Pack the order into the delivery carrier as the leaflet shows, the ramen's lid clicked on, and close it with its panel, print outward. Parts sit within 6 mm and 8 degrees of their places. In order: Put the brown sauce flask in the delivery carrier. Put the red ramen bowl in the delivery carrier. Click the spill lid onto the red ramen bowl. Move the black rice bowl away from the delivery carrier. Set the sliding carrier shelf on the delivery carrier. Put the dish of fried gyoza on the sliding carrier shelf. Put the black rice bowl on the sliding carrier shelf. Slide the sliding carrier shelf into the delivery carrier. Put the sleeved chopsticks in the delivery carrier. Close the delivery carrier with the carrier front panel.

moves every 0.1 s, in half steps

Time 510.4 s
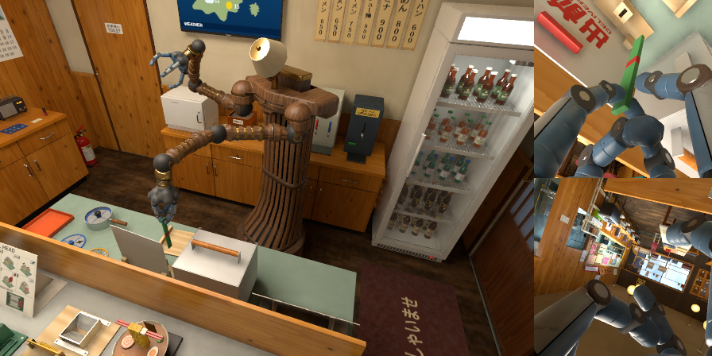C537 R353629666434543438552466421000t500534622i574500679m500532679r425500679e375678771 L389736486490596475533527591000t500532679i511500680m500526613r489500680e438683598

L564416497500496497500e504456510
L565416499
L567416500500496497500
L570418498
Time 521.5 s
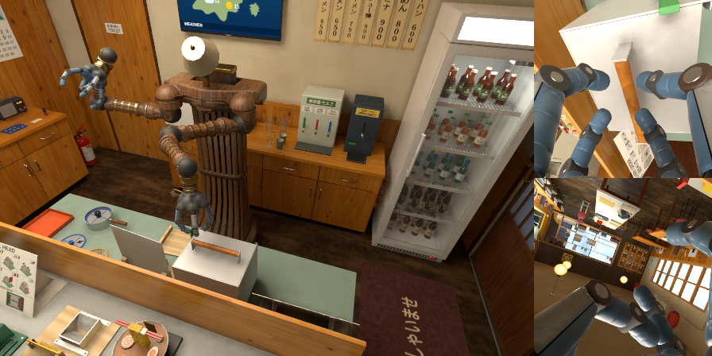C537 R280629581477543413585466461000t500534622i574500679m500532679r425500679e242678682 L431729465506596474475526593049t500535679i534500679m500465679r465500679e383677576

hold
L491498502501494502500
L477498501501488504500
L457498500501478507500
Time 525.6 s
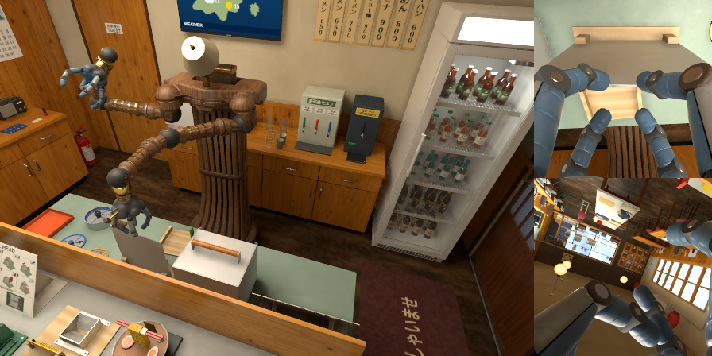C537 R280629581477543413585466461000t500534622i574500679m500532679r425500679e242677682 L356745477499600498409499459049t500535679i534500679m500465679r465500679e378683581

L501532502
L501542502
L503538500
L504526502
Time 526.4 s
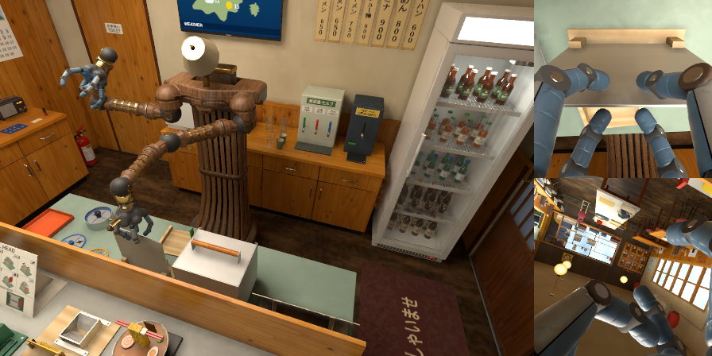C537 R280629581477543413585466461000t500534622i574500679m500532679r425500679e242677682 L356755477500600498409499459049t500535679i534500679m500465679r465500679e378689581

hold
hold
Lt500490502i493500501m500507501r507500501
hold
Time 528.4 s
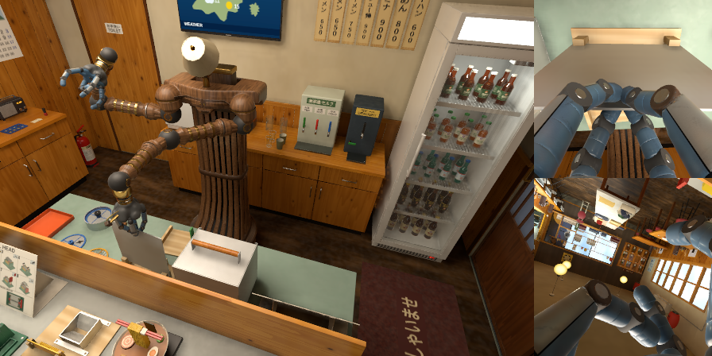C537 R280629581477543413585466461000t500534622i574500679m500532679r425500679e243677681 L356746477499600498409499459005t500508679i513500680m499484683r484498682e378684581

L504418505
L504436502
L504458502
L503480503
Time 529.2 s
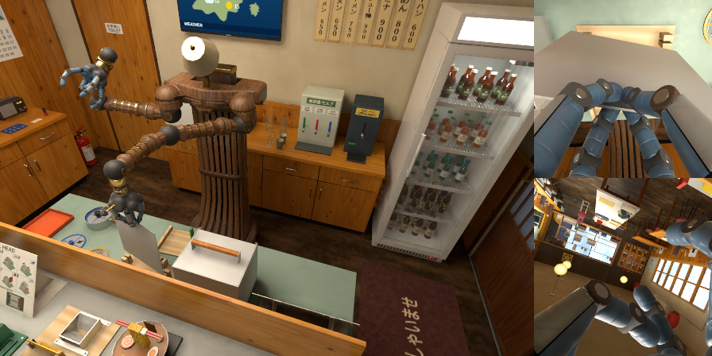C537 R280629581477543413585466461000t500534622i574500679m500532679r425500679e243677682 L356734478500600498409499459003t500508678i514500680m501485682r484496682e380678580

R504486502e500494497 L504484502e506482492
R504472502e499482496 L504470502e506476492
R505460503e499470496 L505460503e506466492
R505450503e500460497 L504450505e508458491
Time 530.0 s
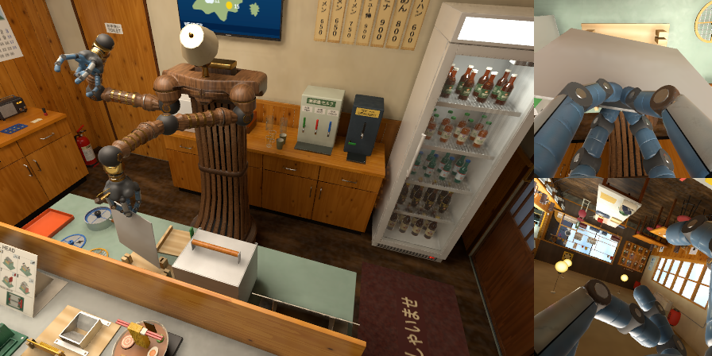C537 R280612581477543413585466461000t500534622i574500679m500532679r425500679e243662681 L356717477500600498409499459003t500508678i514500680m501485682r484496682e380662580

R504454502e500462497 L504452502e506458492
R504452502e500462497 L503450503e506458492
R505454503e499464498 L504452505e506458492
R505456503e499466498 L504456505e506460492
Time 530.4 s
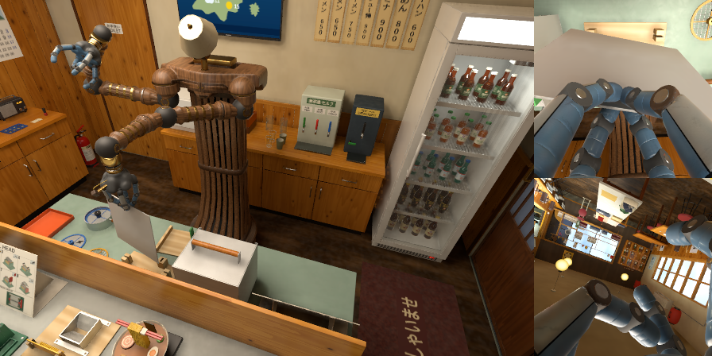C537 R280602581477543413585466461000t500534622i574500679m500532679r425500679e243652681 L356707478500600498409499459003t500508678i514500680m501485682r484496682e380652580

R504456505e499466496 L504456502e508462491
R503456503e499466496 L504454502e506460489
R504460502e499468498 L504458502e506460492
R505470503e497476500 L503466503e505464493
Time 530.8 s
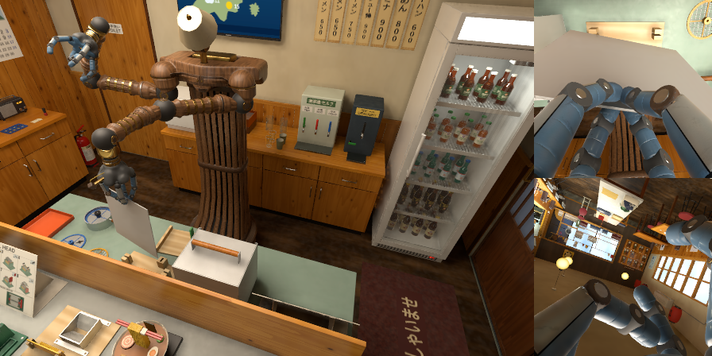C537 R280594581477543413585466461000t500534622i574500679m500532679r425500679e243643681 L356699477500600498409499459003t500508678i514500680m501485682r484496682e380643580

R505482503e499488498 L504478505
hold
hold
hold
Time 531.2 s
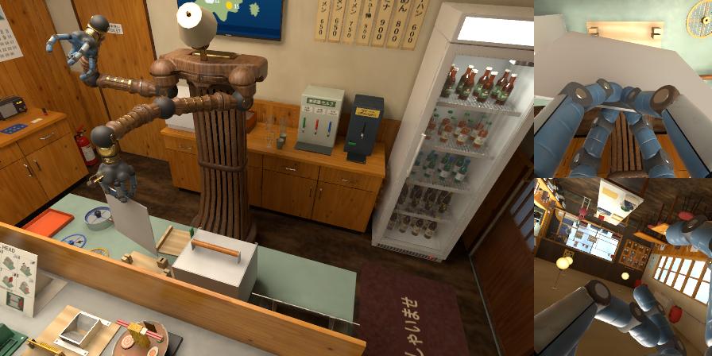C537 R280593581477543413585466461000t500534622i574500679m500532679r425500679e242641682 L356698478500600498409499459003t500508678i514500680m501485682r484496682e379641580

L504494502
hold
L508490503
L515478505
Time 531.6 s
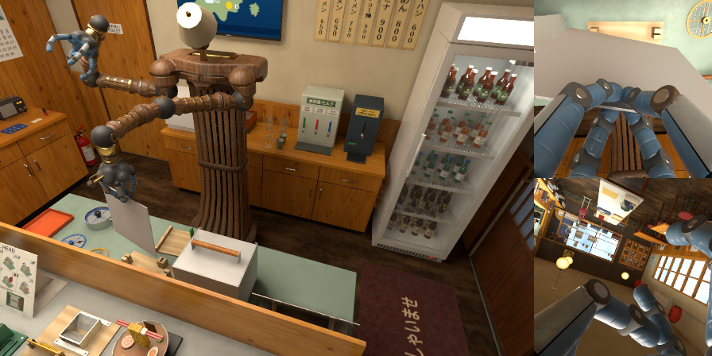C537 R280593581477543413585466461000t500534622i574500679m500532679r425500679e242641682 L356697477500600498409499459003t500508678i514500680m501485682r484496682e379640580

L528460508498498501500
L543440510
L557428511500498500500
L564426513502496499500e510464496
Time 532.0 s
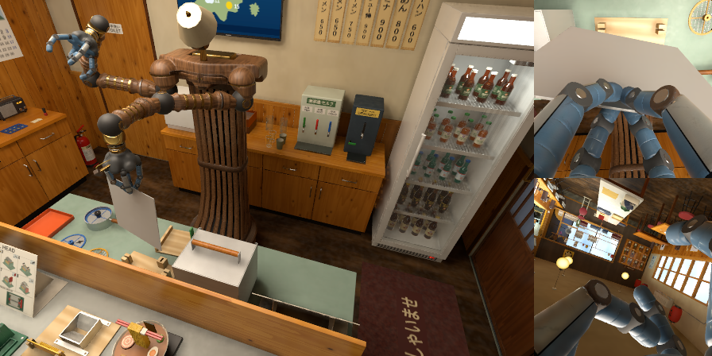C537 R280592581477543413585466461000t500534622i574500679m500532679r425500679e242641682 L366684479499600498409498458003t500508678i514500680m501485682r484496682e379635583

L568430514e510462499
L571436515502496499500e510466499
L575442516e509472498
L581448517502496499500e509476498
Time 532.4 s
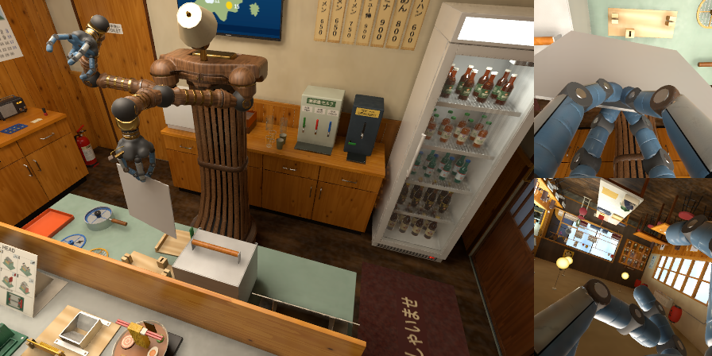C537 R280592581477543413585466461000t500534622i574500679m500532679r425500679e242641682 L381671482499600498411498455003t500508678i514500680m501485682r484496682e379627585

L584458517502496499500e510478494
L590466517502494499500e510482494
L591474519502494499500
L594486519502494499500
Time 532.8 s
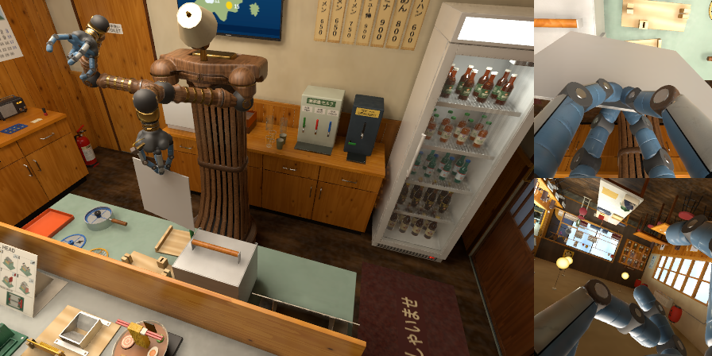C537 R280592581477543413585466461000t500534622i574500679m500532679r425500679e242641682 L400665486499600498412498452003t500508678i514500680m501485682r484496682e380623586

L594496519502494499500e508500488
L595504518502494499500e509500486
L594512519502494499500e510504484
L592518517502494499500e510510481
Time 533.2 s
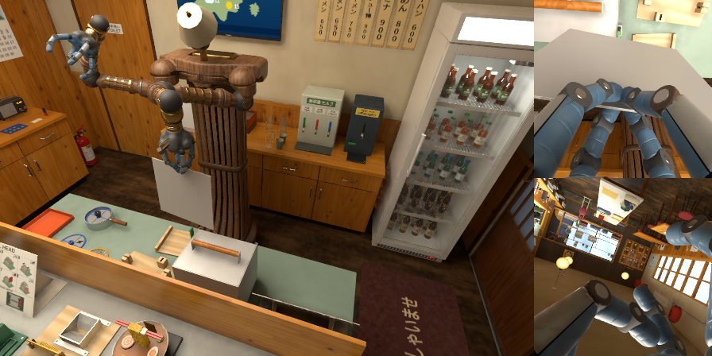C537 R280592581477543413585466461000t500534622i574500679m500532679r425500679e242641682 L420667490499600499415498448003t500508678i514500680m501485682r484496682e381623584

L591522516502494499500e511514477
L593524515502494499500e514512474
L590526514500494500500e516512473
L588528513500494500500e517514471
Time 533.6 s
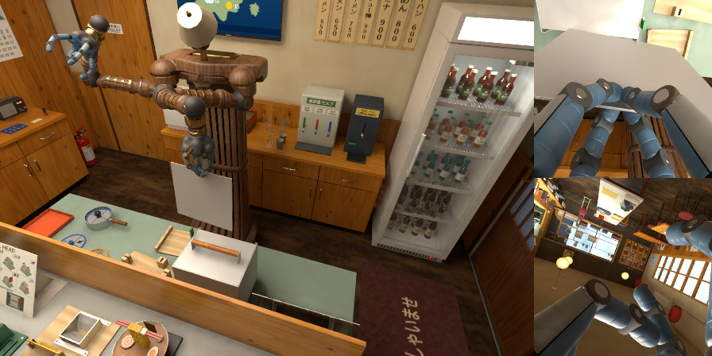C537 R280592581477543413585466461000t500534622i574500679m500532679r425500679e242641682 L439674492498600499417498444003t500508678i514500680m501485682r484496682e384625579

L588530513502494499500e520514469
L590528512500492497500e523514466
L587528506500492497500e527514463
L581528498500494500500e531516460
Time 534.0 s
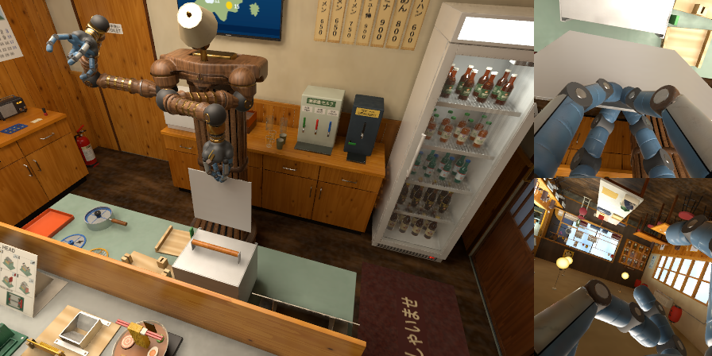C537 R280592581477543413585466461000t500534622i574500679m500532679r425500679e242641682 L457681494499600500420499440003t500508678i514500680m501485682r484496682e389627572

L562528488500494500500e528516465
L527528476
L502522472
L496514480
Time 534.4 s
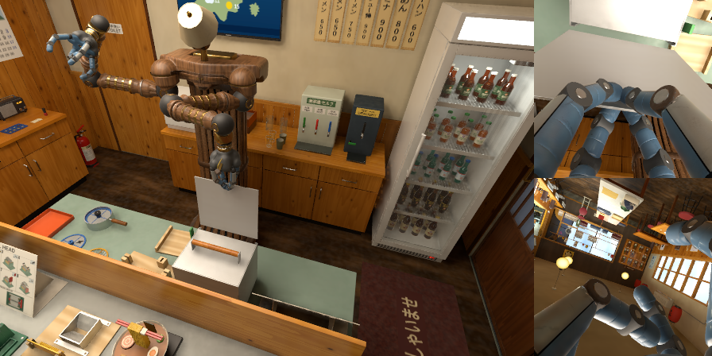C537 R280592580477543413585466461000t500534622i574500679m500532679r425500679e242641682 L463687488499600500422500438003t500508678i514500680m501485682r484496682e394631566

L496506490
hold
L504498502
hold
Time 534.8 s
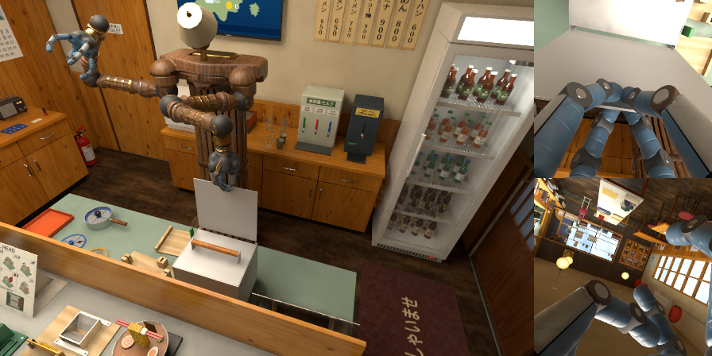C537 R280592581477543413585466461000t500534622i574500679m500532679r425500679e242641682 L462688488500600500422500438003t500508678i514500680m501485682r484496682e395632565

hold
hold
hold
hold
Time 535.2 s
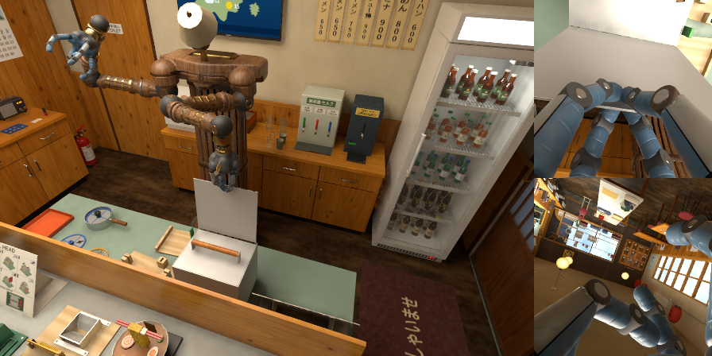C537 R280592581477543413585466461000t500534622i574500679m500532679r425500679e242641682 L462688487500600500422500438003t500508678i514500680m501485682r484496682e395632565

hold
hold
L505498503499500496500
L507498505496500493500
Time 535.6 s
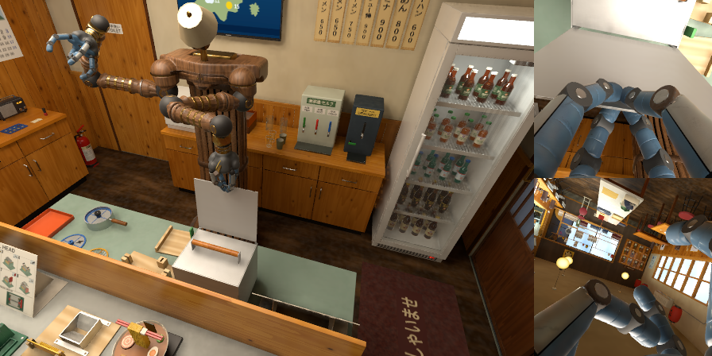C537 R280592581477543413585466461000t500534622i574500679m500532679r425500679e242641682 L462688487502600499422501438003t500508678i514500680m501485682r484496682e394633565

L507498505
hold
hold
hold
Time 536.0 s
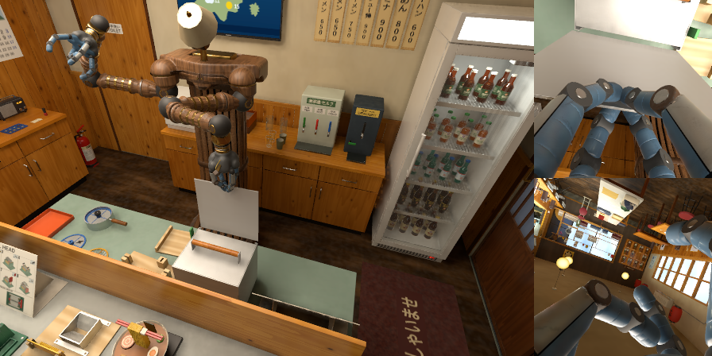C537 R280592581477543413585466461000t500534622i574500679m500532679r425500679e242641682 L463688488503600498422501438003t500508678i514500680m501485682r484496682e393634566

hold
hold
hold
hold
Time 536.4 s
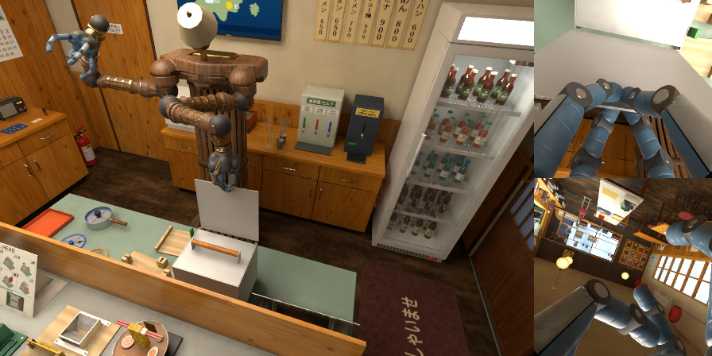C537 R280592581477543413585466461000t500534622i574500679m500532679r425500679e242641682 L463688488503600498422501438003t500508678i514500680m501485682r484496682e393634566

hold
hold
L505498503
hold
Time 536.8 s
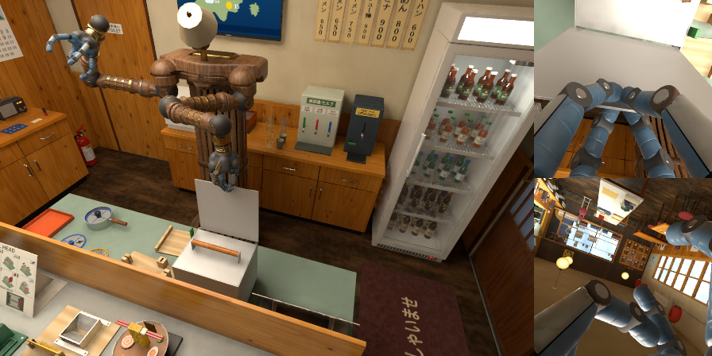C537 R280592581477543413585466461000t500534622i574500679m500532679r425500679e242641682 L463688488503600498422501438003t500508678i514500680m501485682r484496682e393634566

hold
hold
L500496503500500497500
L498494501
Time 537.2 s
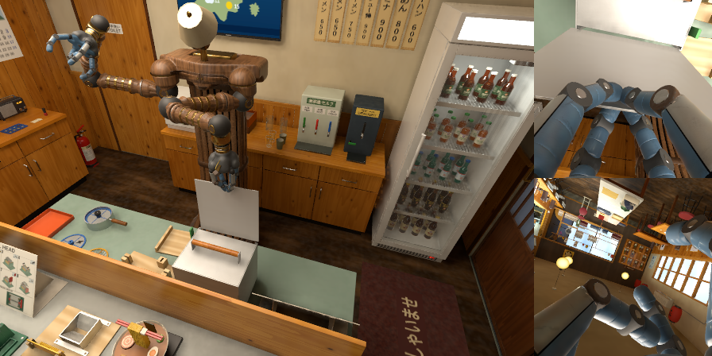C537 R280592581477543413585466461000t500534622i574500679m500532679r425500679e242641682 L463688488504600498422502438003t500508678i514500680m501485682r484496682e393634566

L498498501
L501502502
L503506500
L503508500
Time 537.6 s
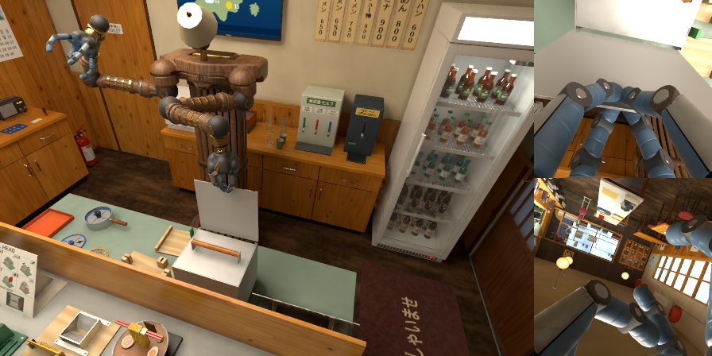C537 R280592581477543413585466461000t500534622i574500679m500532679r425500679e242641682 L462689487504600498422502438003t500508678i514500680m501485682r484496682e392635566

L500506500
L496502501
L491498502e495500504
L488498505e492496509
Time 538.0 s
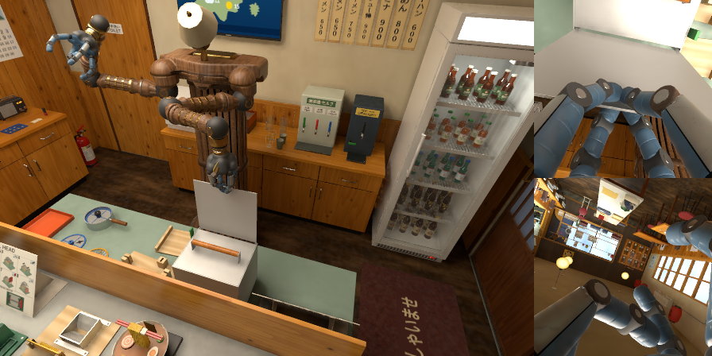C537 R280592581477543413585466461000t500534622i574500679m500532679r425500679e242641682 L461689487504600498422502438003t500507678i514500680m501485682r484496682e392635567

L487502506
L490506506
L494514505
L497520503
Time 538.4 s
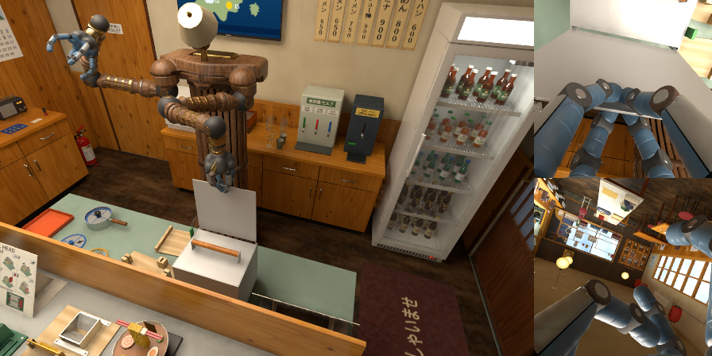C537 R280592581477543413585466461000t500534622i574500679m500532679r425500679e242641682 L459690488505600498422503438003t500507678i514499680m501484682r486494681e390635568

L499522498
L497522497t500502500
L496520495
L496518493t500502499
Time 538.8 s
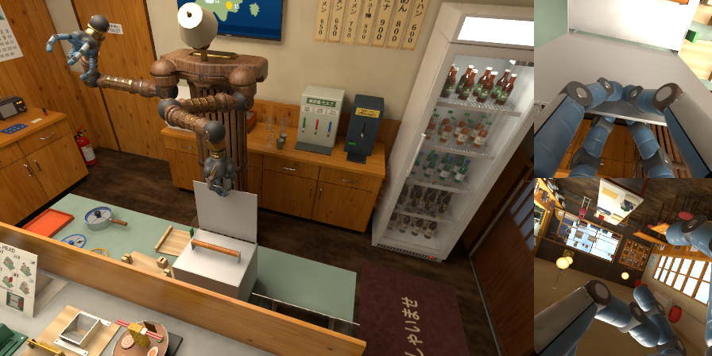C537 R280592581477543413585466461000t500534622i574500679m500532679r425500679e242641682 L458694487505600498422503438006t500511679i514502680m503486682r488496681e390637568

L498512494t500497497i488498494
L499508496t500494497i488495495
L499508498t500490496i487493494m500506497r503505499
hold
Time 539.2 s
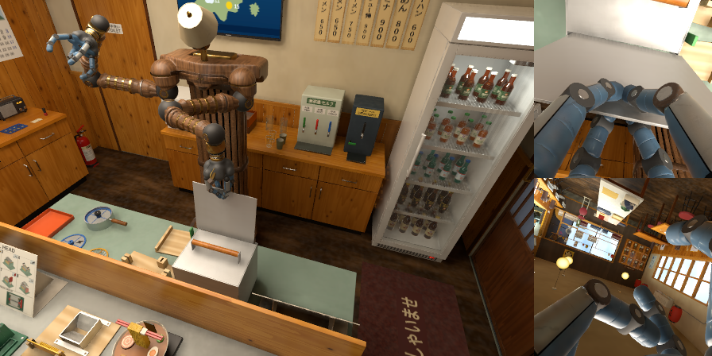C537 R280592581477543413585466461000t500534622i574500679m500532679r425500679e242641682 L458696485504600499422503438005t500510679i513501680m502485682r488496681e391639567

Lt500494498i490497494
Lt500493497i487497492
Lt500491495i485497491
Lt500489494i484496491
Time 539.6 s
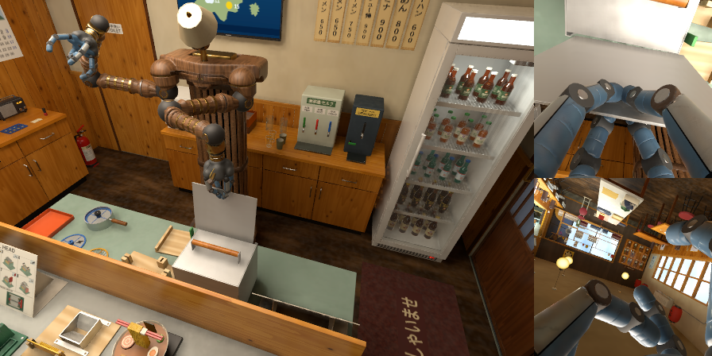C537 R280592581477543413585466461000t500534622i574500679m500532679r425500679e242641682 L458696485504600498422502438005t500509679i512500680m501485682r487495681e391639567

Lt500489493
L504496502t500488492i491499495m503508496
hold
hold
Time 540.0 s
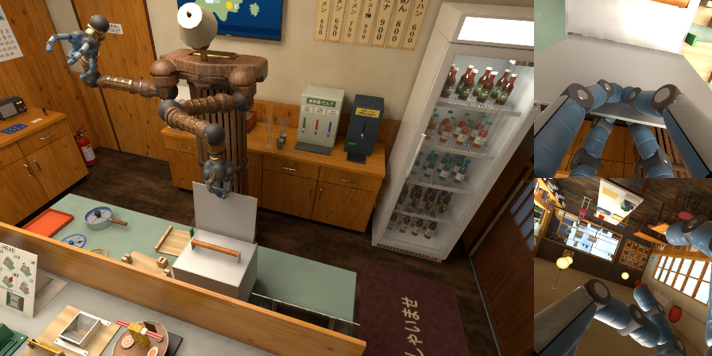C537 R280592581477543413585466461000t500534622i574500679m500532679r425500679e242641682 L458696485504600498422502438004t500508678i513500680m501484682r487495681e391639567

hold
hold
L504496502499502498500
L506494500
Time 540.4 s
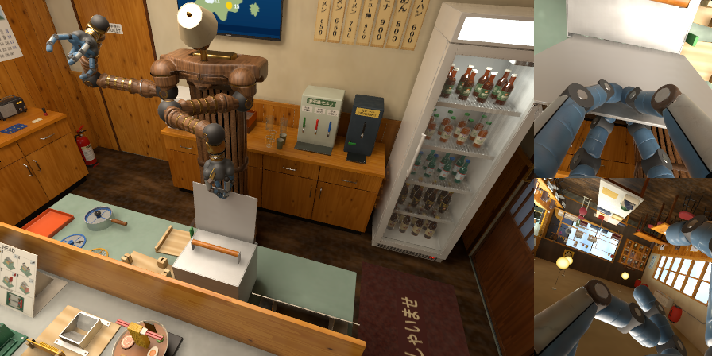C537 R280592581477543413585466461000t500534622i574500679m500532679r425500679e242641682 L458695485505600498421503439004t500508678i513500680m501484682r487495681e391639567

L506494498500502500500
L506494498
hold
hold
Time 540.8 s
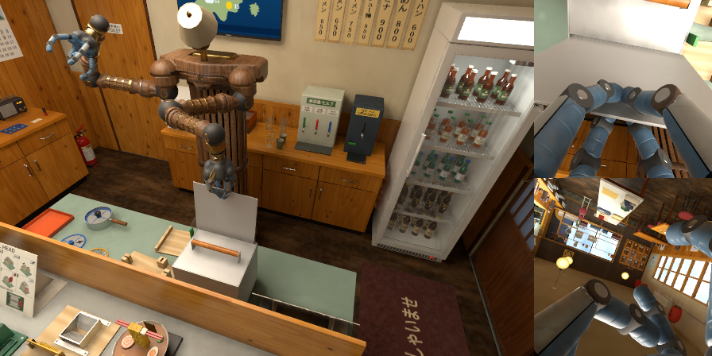C537 R280592581477543413585466461000t500534622i574500679m500532679r425500679e242641682 L458695484505600498421503439004t500508678i513500680m501484682r487495681e391639567

hold
hold
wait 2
L501498502
hold
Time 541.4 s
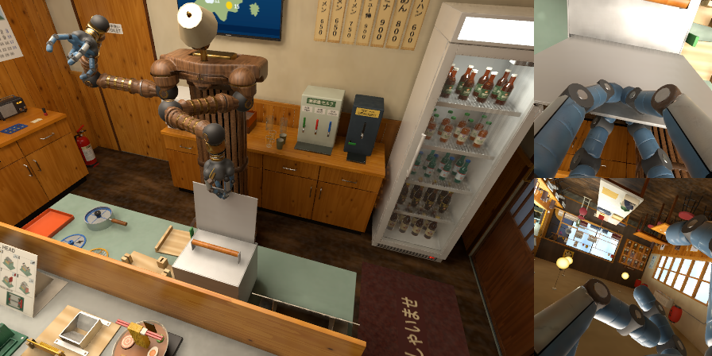C537 R280592581477543413585466461000t500534622i574500679m500532679r425500679e242641682 L458695484505600498421503439004t500508678i513500680m501484682r487495681e391639567

hold
hold
L505496503
L507496502498502501500
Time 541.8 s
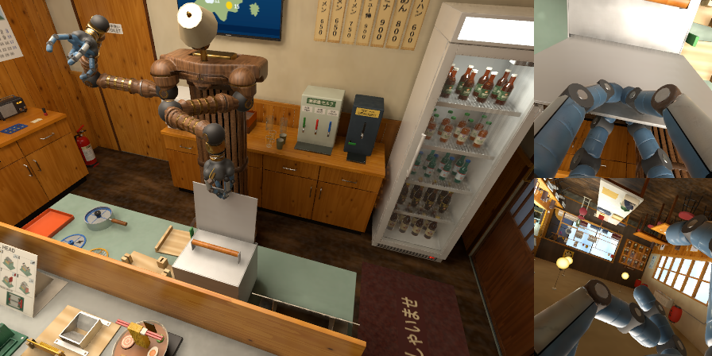C537 R280592581477543413585466461000t500534622i574500679m500532679r425500679e242641682 L458695485505600498421503439004t500508678i513500680m501484682r487495681e391639567

L510496499
L513496499500500500500
L514498498e508496493
L514498498
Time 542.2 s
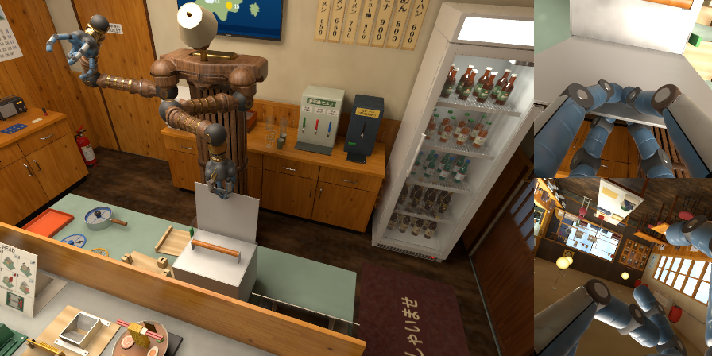C537 R280592581477543413585466461000t500534622i574500679m500532679r425500679e242641682 L460695484505600498420503440004t500508678i513500680m501484682r487495681e392638566

L511496501
L510496502
L505498503
hold
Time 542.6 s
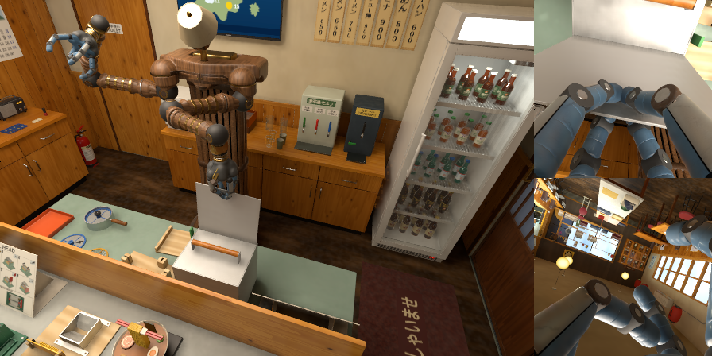C537 R280592581477543413585466461000t500534622i574500679m500532679r425500679e242641682 L461695484505600498420503440004t500508678i513500680m501484682r487495681e393638565

L498500504499500498500
L495504504
L494508502499500496500
L496510501
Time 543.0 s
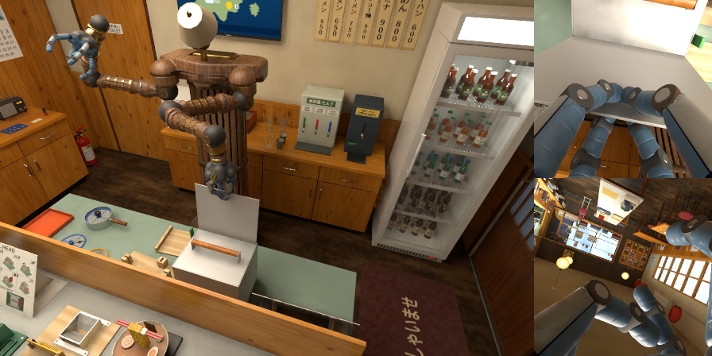C537 R280592581477543413585466461000t500534622i574500679m500532679r425500679e242641682 L460697484507600498420504440004t500508678i513500680m501484682r487495681e391639566

L494510500500502497500
L494508500500500497500
L496506501500500497500
L498502501
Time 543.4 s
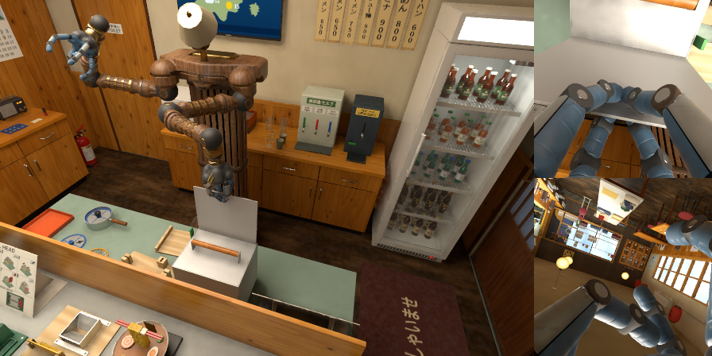C537 R280592581477543413585466461000t500534622i574500679m500532679r425500679e242641682 L458699483509600498420506440004t500508678i513500680m501484682r487495681e390642567

hold
L503498503
hold
hold
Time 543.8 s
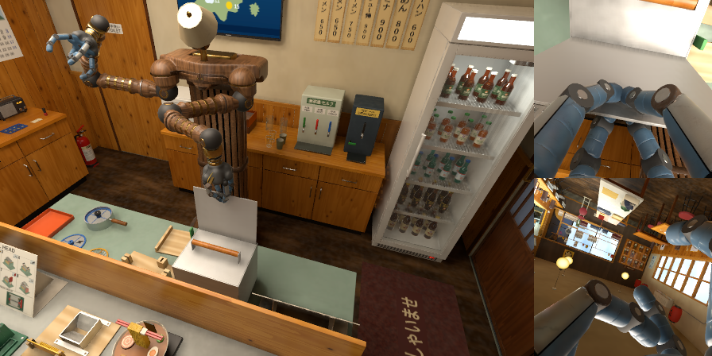C537 R280592581477543413585466461000t500534622i574500679m500532679r425500679e242641682 L458699483509600498420506440004t500508678i513500680m501484682r487495681e390642567

L504502502
L503508500
L500518500502500499500
L500524500e502514496
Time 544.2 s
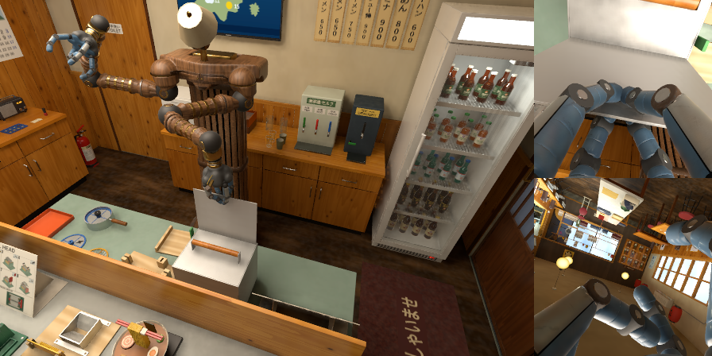C537 R280592581477543413585466461000t500534622i574500679m500532679r425500679e242641682 L458703483510600499420507440004t500508678i513500680m501484682r487495681e390644567

L502530499502500499500e503514495
L502532499e502520496
L501538502e500524497
L501544502e500528497
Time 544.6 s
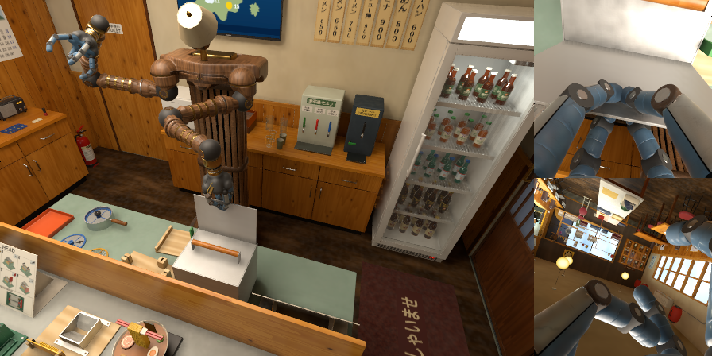C537 R280592581477543413585466461000t500534622i574500679m500532679r425500679e242641682 L457711483510599500420508440004t500508678i513500680m501484682r487495681e390648567

L501546502e500530497
L503546503e500530500
L503548503e499524498
L504550505e502530499
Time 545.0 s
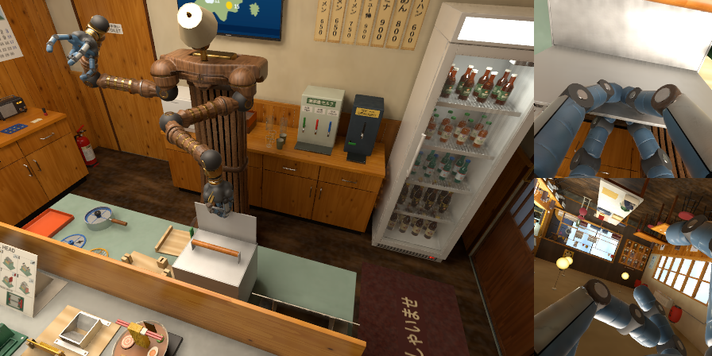C537 R280592581477543413585466461000t500534622i574500679m500532679r425500679e242641682 L457723483510599500420508440004t500508678i513500680m501484682r487495681e389654567

L504554502e503534497
L503566503e503536497
L503568503e501538502
L501566502e506538498
